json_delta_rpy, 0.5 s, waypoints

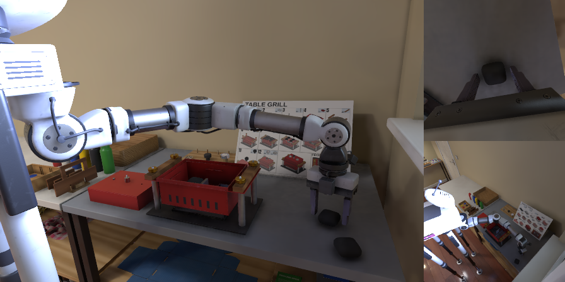R 689 -447 26, 0 0 -100, -5 -100 0, 68. Base. Camera 34 -621 423, 73 63 -28, 64 -77 -6

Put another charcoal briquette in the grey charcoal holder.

{"arm": {"position": {"x": 0.5, "y": -0.4, "z": -2.8}, "rotation": {"roll": -0.1, "pitch": -0.2, "yaw": 0.0}, "grip": 0.25}}
